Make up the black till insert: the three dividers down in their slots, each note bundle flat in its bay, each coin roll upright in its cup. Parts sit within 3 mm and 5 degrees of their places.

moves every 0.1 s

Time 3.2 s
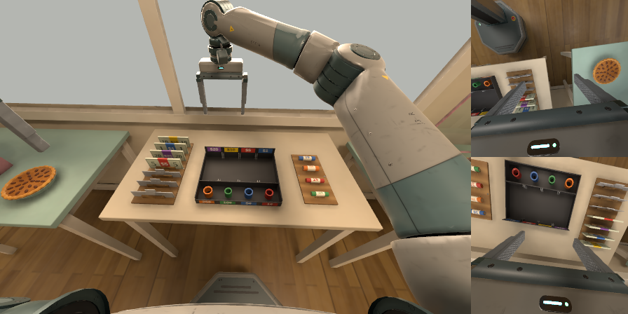C547 R483582384500600500400500501128e554533340 L360569320500600500400500501128e337513239 E501547

hold
hold
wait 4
L500501498
L500503497500501499500
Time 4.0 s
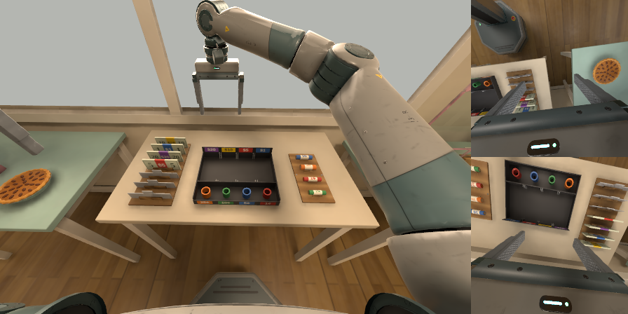C547 R482582384500600500400500500128e553533340 L359569318500600500400500500128e337513237 E500547

L499507495500502499500
L498511493500504498500e496511498
L498514492500505498500
L498518491500506498500
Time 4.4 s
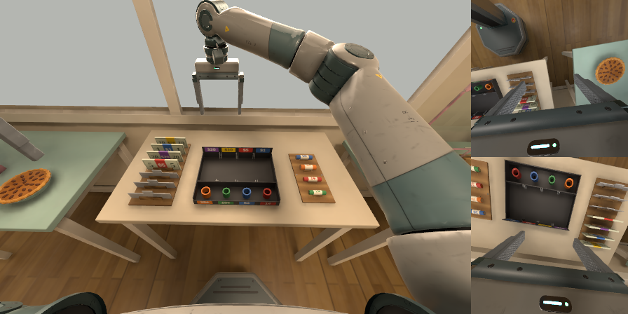C547 R482582384500600500400500500128e553533340 L358573317502600500400502504128e336517236 E500547

L500521491500507497500
L501525491499509497500
L504529492499511496500
L507532493499512496500
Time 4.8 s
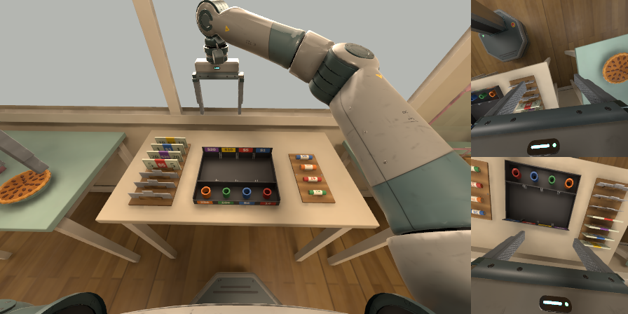C547 R482582384500600500400500500128e553533340 L359582315506600499401506515128e333526234 E500547

L511534495500514496500e492535504
L515535496500516495500e492539506
L519536498501518495500e493543511
L523536501501520495500e494545516
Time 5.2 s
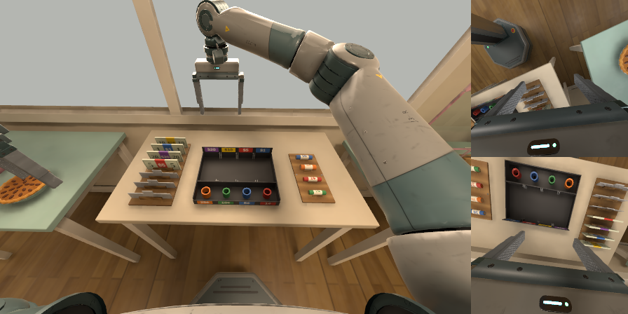C547 R482582384500600500400500500128e553533340 L363593314512599497406512532128e330537235 E500547

L528535504501522496500e495546521
L532533507501523496500
L536531509502525497500
Re497502500 L539528511503526497500e502539534
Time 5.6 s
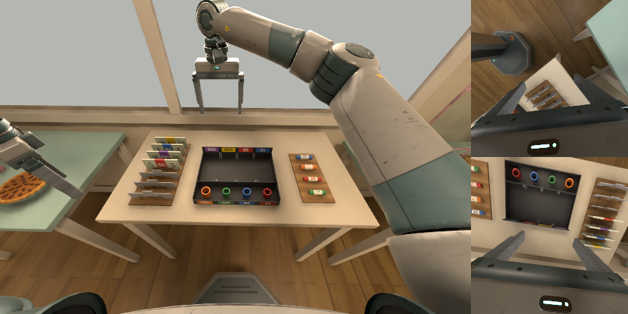C547 R482582384500600500400500500128e553533340 L373604316515599495418515555128e329550242 E500547

L541525513503527498500e503535537
L543521514504528499500e506530540
L544518514504529500500e508524543
L543514514504528501500e509518543
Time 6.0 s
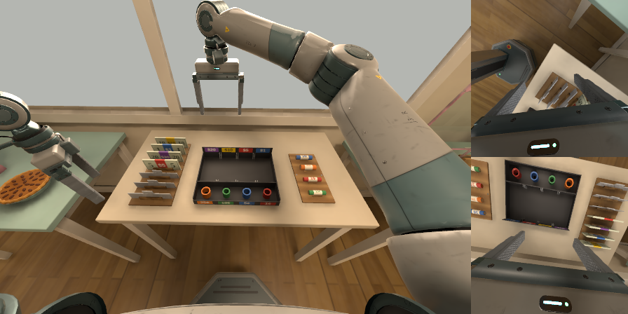C547 R482582384500600500400500500128e553534340 L386612321514599494439513578128e331561253 E500547

L541510513504528502500e511513544
L539507513504527502500e512510543
L536505512504526503500e511506539
L533503511504524503500e512503537
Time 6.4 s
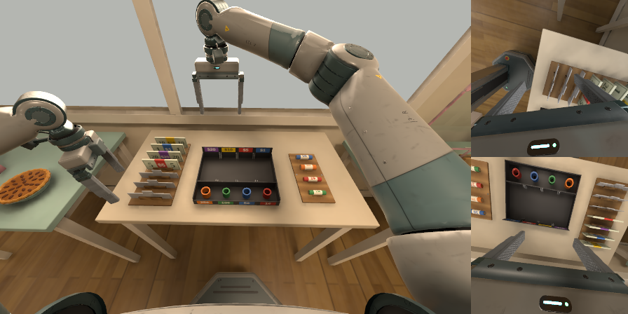C547 R482582384500600500400500500128e553533340 L398615325510599495466508593128e334564267 E500547

L530501509504523504500e513500536
L527500508504521504500e512498532
L524499507504519504500e512496529
L520498506503516504500e511495526
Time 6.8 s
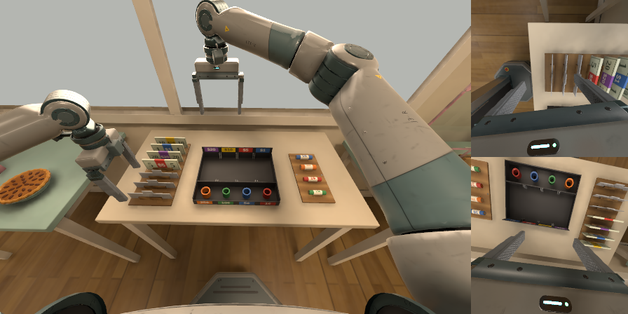C547 R482582384500600500400500500128e553533340 L407615328504600497488503599128e338564277 E500547

L516497504503514504500e508494520
L513497503502511503500e508495517
L510498502502508502500e507496513
L507498501501506502500
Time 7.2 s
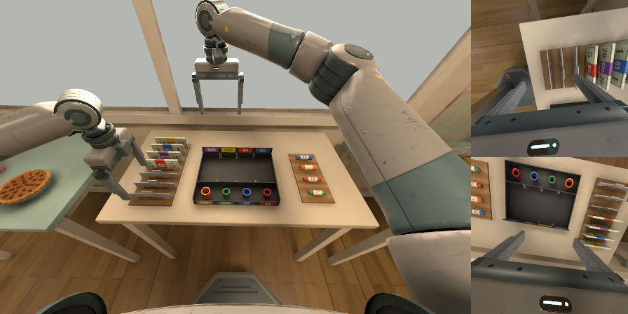C547 R482582384500600500400500500128e553534340 L411615330501600499500501600128e340562283 E500547

L504499500501503501500
hold
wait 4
L502498498
hold
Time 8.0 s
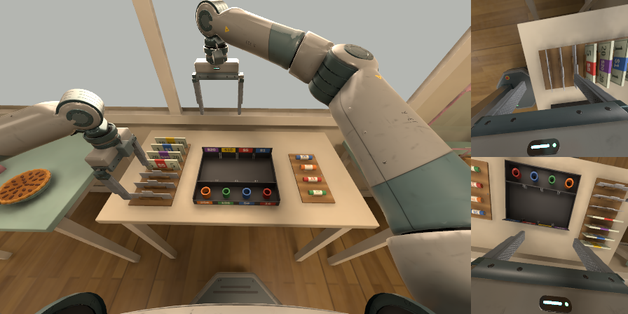C547 R482582384500600500400500500128e553534340 L411615330500600500502500600128e341562284 E500547

hold
hold
R507502497499503502460 L501502499500500500460
R515504496497506503460 L501507499500500500460
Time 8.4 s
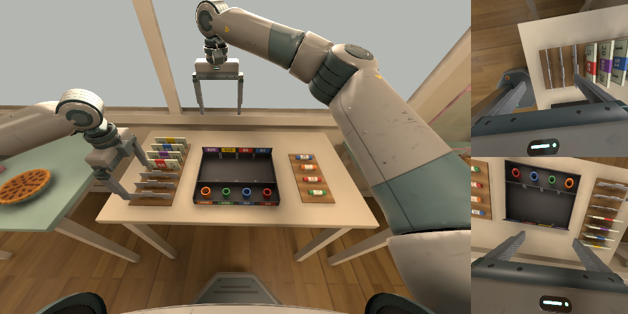C547 R482582383500600500400500501111e553534340 L411615330500600500502500600121e341562284 E500547

R529509495494511506460 L501515499500500500460
R539512493491514509460 L502522499500500500460
R547516492490518511467 L502527499500500500460
R550517491489519511500 L502529499500500500471
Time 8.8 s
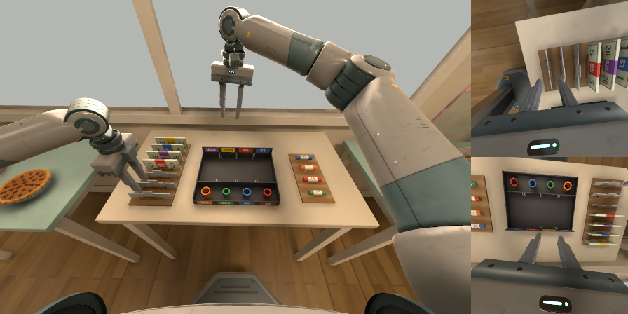C547 R492586382491599492401492515044e567539341 L411621330500600500502500600040e341564284 E500547

R551517491489520511500 L501530499
R551517491488519511500 L501531498
R550517490488520512500 L501531498
R550517491488520512500 L501529499
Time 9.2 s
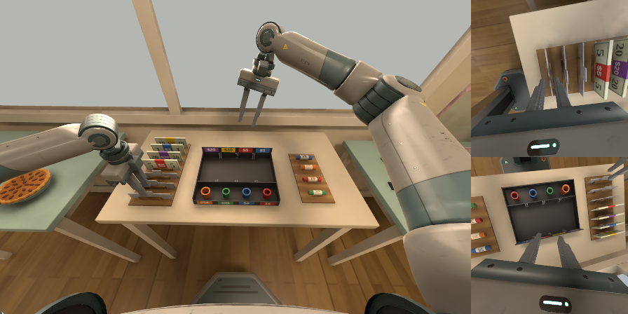C547 R508592379476596484409483538044e588549337 L411631329500600499502501600022e341568283 E500547

R551517491488520512500 L501522499
R551517491489520512500 L501514499
R551517490489519511500
R551517491489519511500e552523469 L501502499501500501478
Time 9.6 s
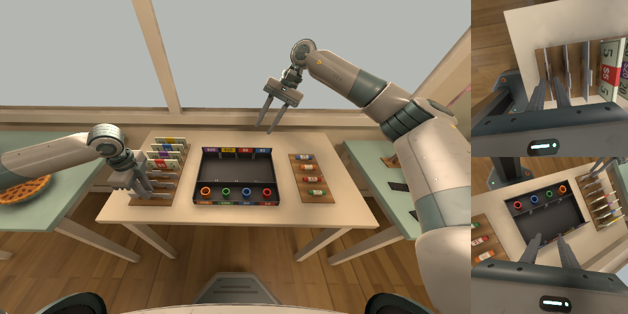C547 R524598377459589480423478559044e607558329 L411638329500600499502501600022e341571282 E500547

R551517491488519511500 Le501499503
R551518491488520512500 L501498499
R551517491488520512500 L501493500500500500500
R551518491489520512500 L501485499
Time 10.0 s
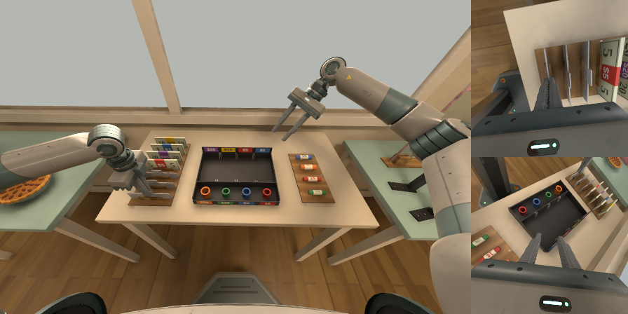C547 R540603374444580479441478578044e623565317 L411637329500600500502500600002e341570282 E500547

R551517491489520511500 L505473499500497500500
R550517491489520511500 L511461499500493500500
R550517491489520511500 L521454500500486500500
R551518491489519511500 L531453501500481500500
